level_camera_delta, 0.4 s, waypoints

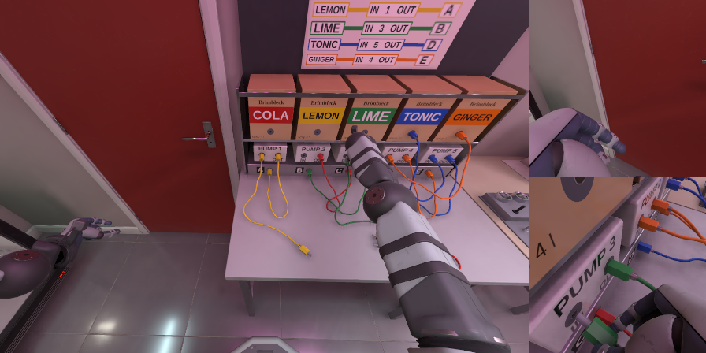R 345 531 603, -33 77 55, 92 39 1, 6, tips 14 26 105, 13 52 106, 5 38 53, -9 36 47. L -409 460 267, 37 77 53, 82 0 -57, 16, tips 13 -19 104, 13 -60 105, 6 -36 63, -8 -34 55. Base. Head 0 45. Camera 649, 0 71 71, 100 0 0

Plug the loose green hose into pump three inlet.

R502495508501500501494t500509497i502491497m500500500r500500500 L500500500t500500500i500500500m500499499r500500500 B500500500
